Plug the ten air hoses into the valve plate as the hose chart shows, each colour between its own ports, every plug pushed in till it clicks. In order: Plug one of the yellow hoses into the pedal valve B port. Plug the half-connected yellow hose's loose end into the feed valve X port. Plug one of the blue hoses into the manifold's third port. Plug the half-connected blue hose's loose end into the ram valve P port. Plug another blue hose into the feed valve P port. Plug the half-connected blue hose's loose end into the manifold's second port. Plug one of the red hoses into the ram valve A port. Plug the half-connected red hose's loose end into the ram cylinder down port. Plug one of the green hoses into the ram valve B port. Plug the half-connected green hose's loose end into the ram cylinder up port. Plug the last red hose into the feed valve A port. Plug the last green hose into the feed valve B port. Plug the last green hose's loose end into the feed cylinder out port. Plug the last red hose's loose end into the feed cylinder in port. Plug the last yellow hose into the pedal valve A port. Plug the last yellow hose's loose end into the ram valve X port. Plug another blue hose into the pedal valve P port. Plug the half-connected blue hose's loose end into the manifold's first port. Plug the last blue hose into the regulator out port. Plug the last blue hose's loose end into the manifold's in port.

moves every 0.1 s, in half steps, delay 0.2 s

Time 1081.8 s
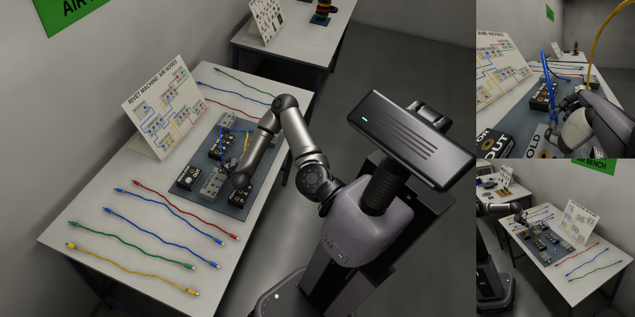C549 R495754463435565539551500586002t513529591i516549593m505538553r491536547e547673460

R501498498
hold
hold
hold
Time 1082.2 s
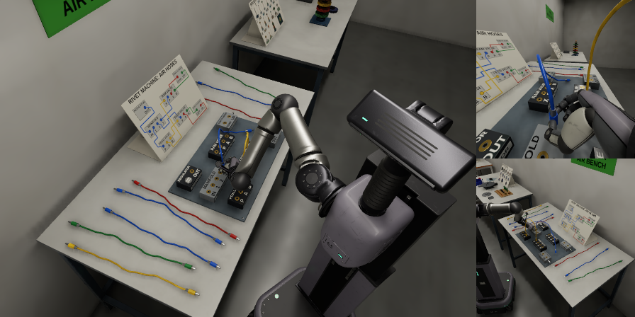C549 R496754463435565539552500586002t513529591i516549593m505538553r491536547e548673460

hold
hold
hold
hold
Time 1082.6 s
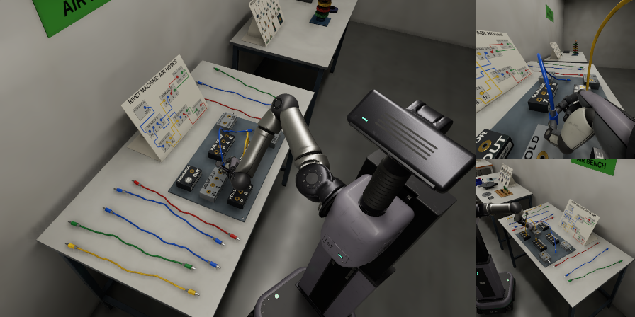C549 R496754463435565539552500586001t513529591i516549592m505538553r491536547e548673460

hold
hold
hold
hold
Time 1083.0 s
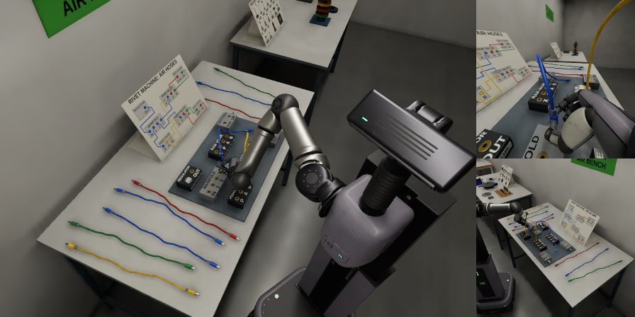C549 R496754463435565539552500586001t512529590i516548592m505538553r491536547e548673460

hold
hold
hold
hold
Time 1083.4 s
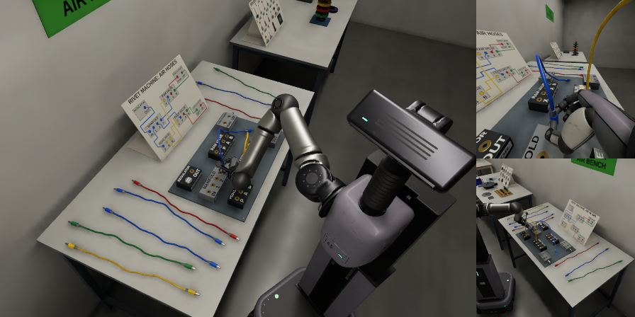C549 R496754463435565539552500586001t512530590i516548592m505538553r491536547e548673460

Rt507524481
hold
hold
hold
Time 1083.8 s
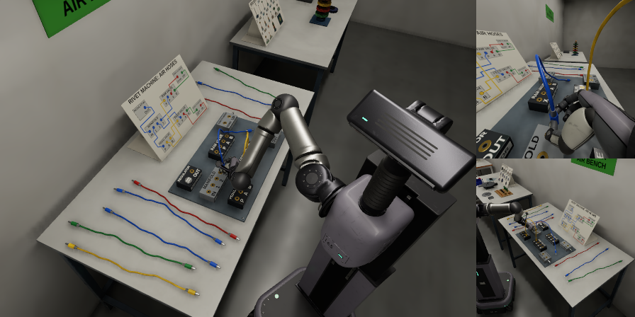C549 R496754463435565539552500586001t512530590i516548592m505538553r491536547e548673460

hold
hold
hold
hold
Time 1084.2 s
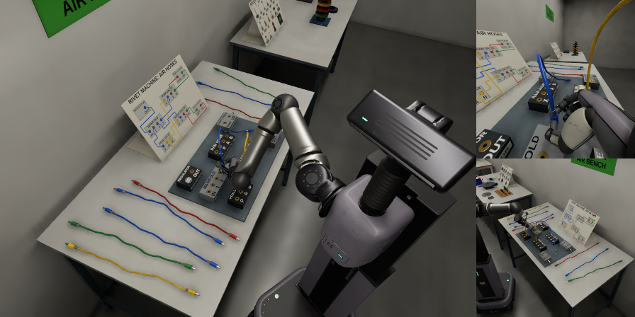C549 R496754463435565539552500586001t512529590i516548592m505538553r491536547e548673460

hold
hold
Rt508524481
hold
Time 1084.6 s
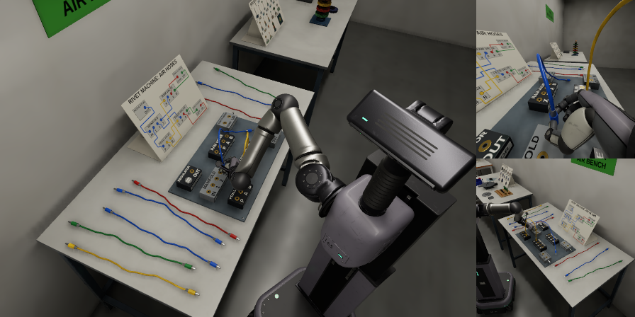C549 R496754463435565539552500586001t512529590i516548592m505538553r491536547e548673460

hold
hold
hold
hold
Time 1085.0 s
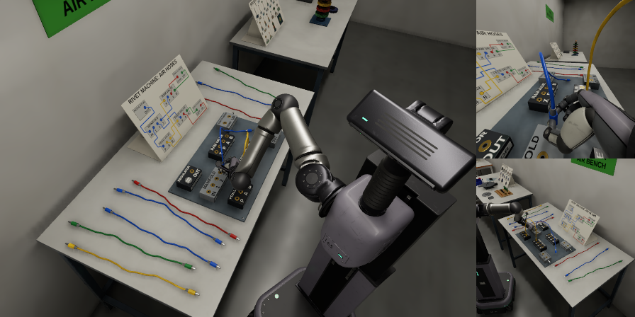C549 R496754463435565539552500586002t515529591i516548592m505538553r491536547e548673460

Ri506476479
hold
R496502500501500503500
R489508503499500506500
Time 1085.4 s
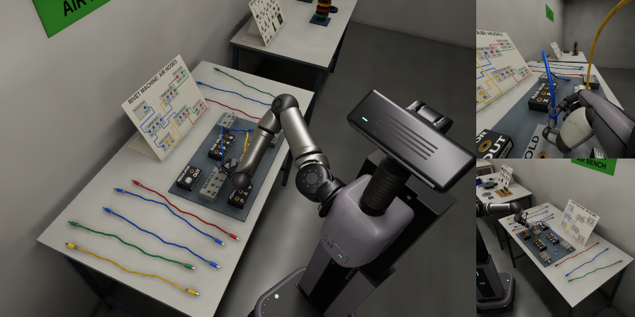C549 R496754463435565539552500586002t517528591i515548592m505538553r491536547e548673460

R486516504498500508500
R486520504498500508500
R489522503499500506500
R494520499500500504500
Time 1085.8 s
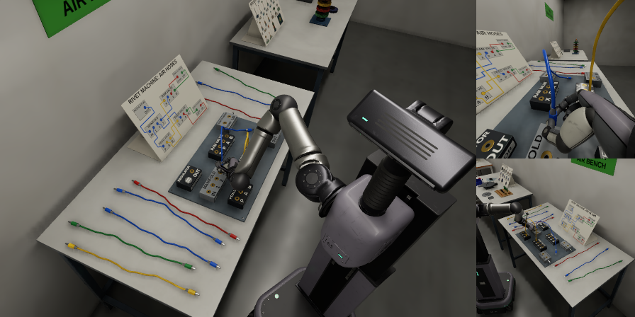C549 R493757464432563538552504586002t517528591i515548592m505538553r491536547e546675460

R498514499
R500512496
R500508496
R500506496
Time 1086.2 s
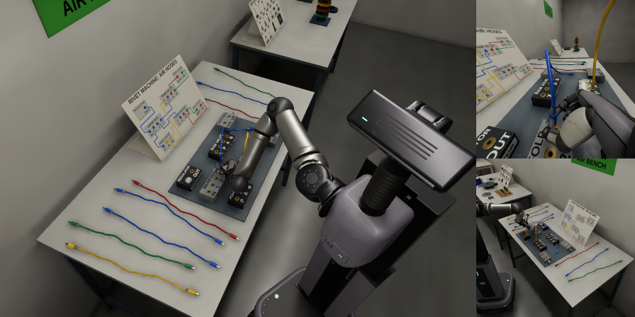C549 R493760464431562538551504586002t517528591i515548592m505538553r491536547e544677459

R500504496
hold
R501504498
R502504501
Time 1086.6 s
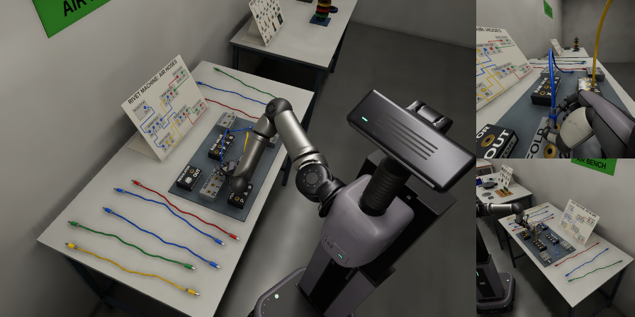C549 R493761464432562538552504586002t517528591i515548592m505538553r491536547e543677459

R501504503
hold
hold
hold
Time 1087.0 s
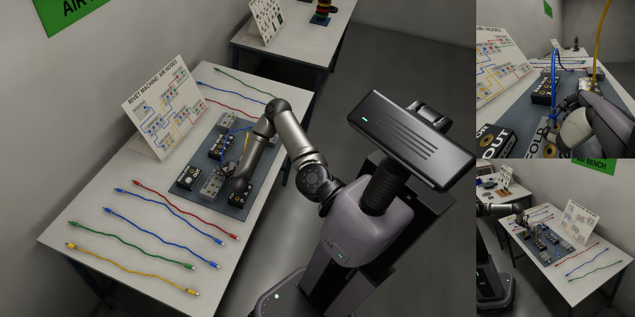C549 R493761464431562538552504586002t517528591i515548592m505538553r491536547e543678459

hold
hold
Rt502526479
hold
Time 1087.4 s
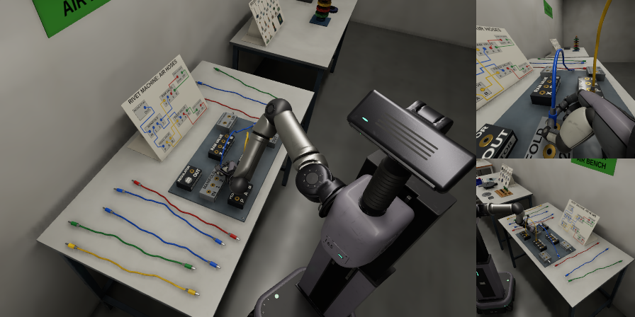C549 R493761464432562538552504586002t517528591i515548592m505538553r491536547e543677459

hold
hold
hold
hold
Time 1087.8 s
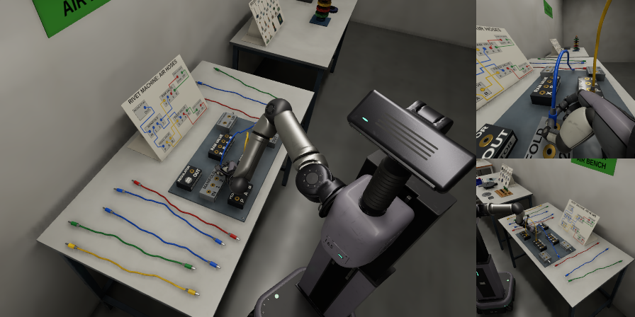C549 R493761464432562538552504586002t517528591i515548592m505538553r491536547e543677459

hold
R501494498
R499486497
R499478497
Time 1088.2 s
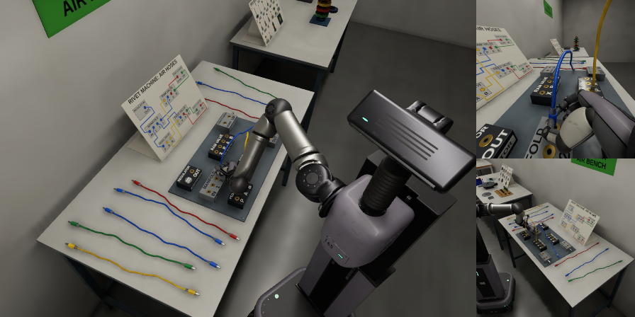C549 R493761465432562538552504586002t517528591i515548592m505538553r491536547e543677459

R499476497
R501482498
R501490498
hold
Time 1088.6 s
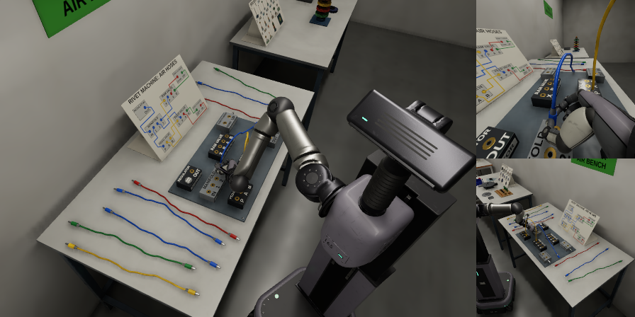C549 R493758465432562538552504586002t517528591i515548592m505538553r491536547e545676460

hold
hold
Rt501526479i506475477
R501498498502500497500
R503498499503500490500
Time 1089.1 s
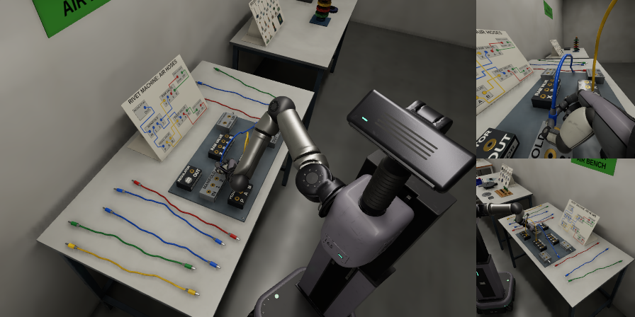C549 R493758465432562538552504586002t517528591i515548592m505538553r491536547e545676460

R504500500505500484500
R504502500504500481500
R504506498505500484500
R501510498
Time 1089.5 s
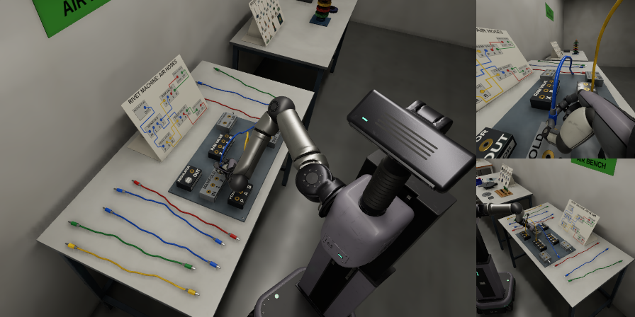C549 R494758465436566539552499586002t516528591i516548592m505538553r491536547e545676459

R501512498
R502512501
R503510499
R502506501
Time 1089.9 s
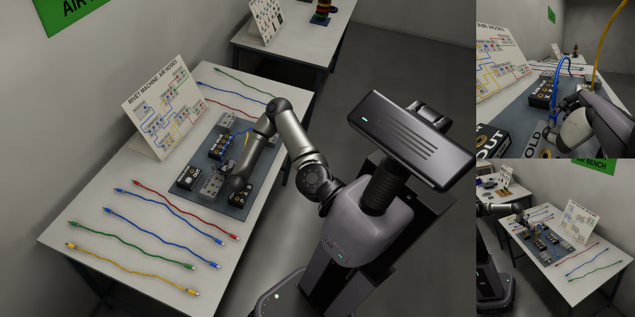C549 R494760465439568540552496586002t516528591i516548592m505538553r491536547e543677459

R500504500
R500502500
R499504497
R499506495
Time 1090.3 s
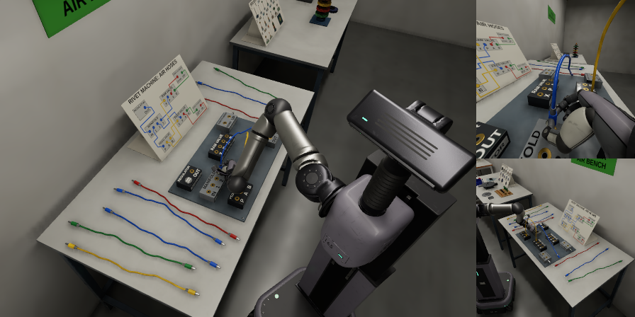C549 R494761465439568540552496586002t516528591i516548592m505538553r491536547e542677459

R500506493
R499504495
hold
hold
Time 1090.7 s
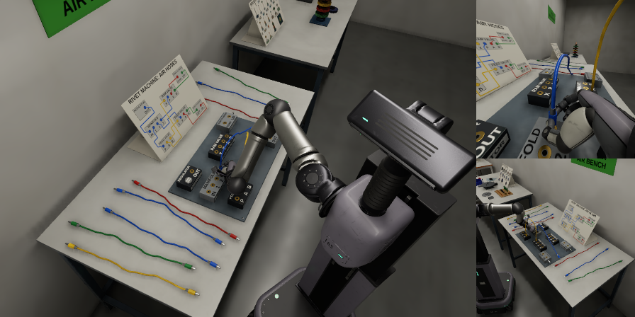C549 R494762465439568540552496586002t516528591i516548592m505538553r491536547e541678459

R499508495
R500514496
R500514496
hold
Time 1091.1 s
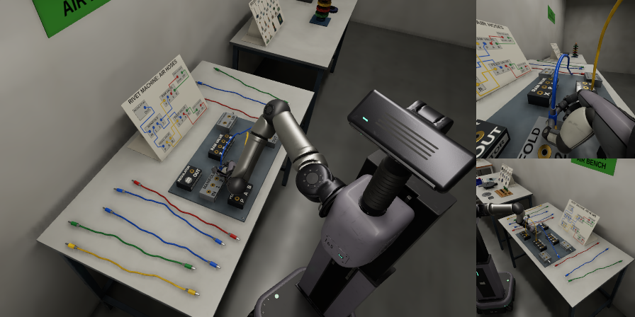C549 R494763465439568540552496585002t517528591i516548592m505538553r491536547e541679459

hold
hold
hold
hold
R500512493498516499500
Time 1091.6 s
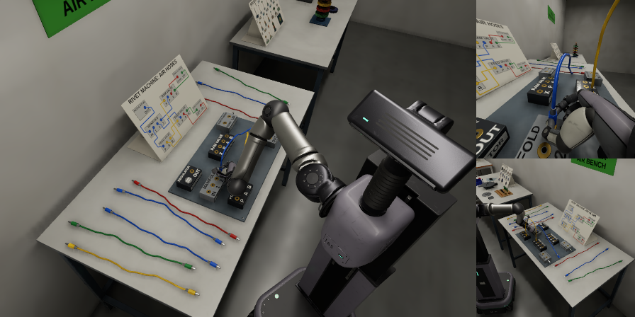C549 R494764465439568541552496585002t517528591i516548592m505538553r491536547e540679458

R499518490498530499500
R497518489499544497500
R497518489499546497500t500525480
R496516491499548497500t502526480i506475478
R496514491498544499500
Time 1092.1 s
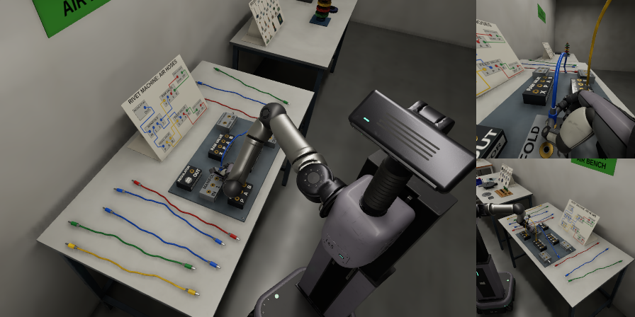C549 R494764465446568550565496576002t518528591i516548592m505538553r491536547e536683457

R497512494498518499500
R499510495500488500500e496494495
R499510497500464500500
R499510497498456499500
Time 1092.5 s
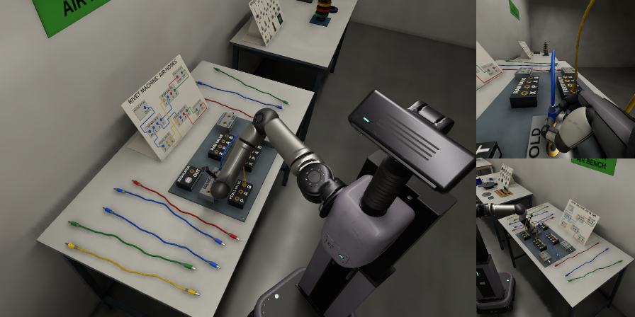C549 R494765464456568559578495563002t520528590i515548592m505538553r491536547e533685455

R499510497498466499500
R499508495498480499500
hold
R497508494
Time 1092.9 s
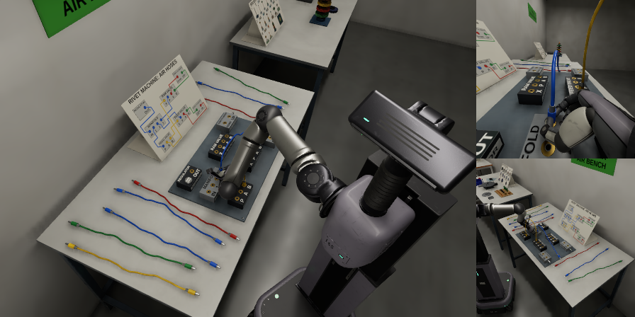C549 R494765464446568550564495577002t520528590i515548592m505538553r491536547e536682457

hold
hold
R499504495t499515492i503485491
R499498497500500500500t500501500i500499500
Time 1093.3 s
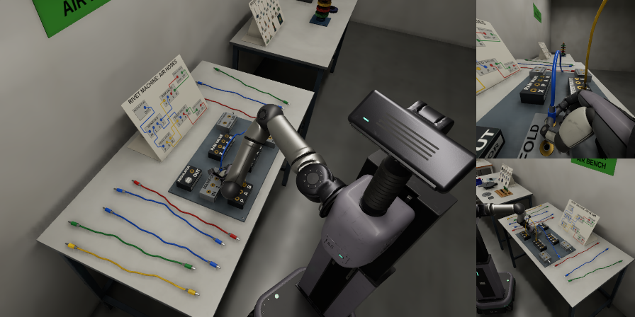C549 R494765464446568549564495577002t520528590i515548592m505538553r491536547e536682457

R499496497t500498500i500501500
R502496497t500497500i499503500
R514494487t500496500i500504500
R526492476503500499500t498493500i499508500m500499502r500499502
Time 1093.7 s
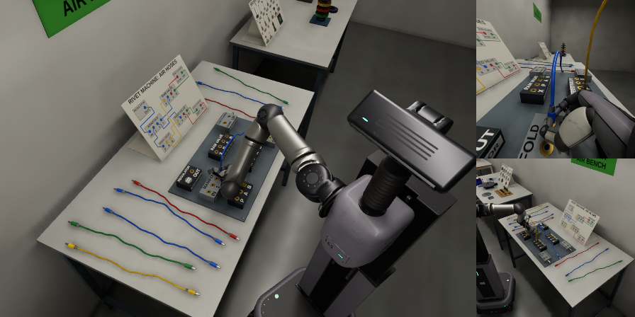C549 R494765464446568549564495577004t520526591i515549592m505538553r491536547e536682457

R524488463511500493500t496494500i499508499m500500505r500499504
R515486458521500484500t495497500m500500505r500499504
R505486456526500478500m500500505r500499505
R499488462524500479500t498500500m500499504
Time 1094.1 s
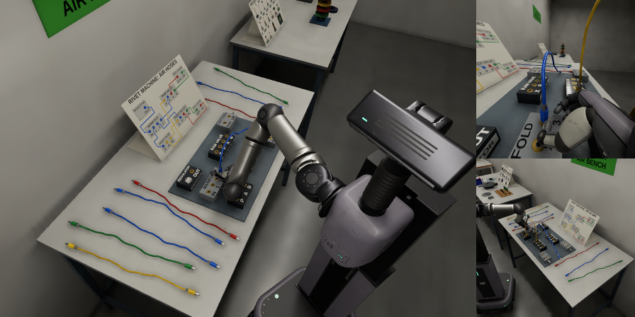C549 R498764460448567552563489577015t517520591i514558591m505537557r491535550e534683456

R499492474518500485500t499500500m500499503r501499504
Rt499500500m500500502
R500498496
hold
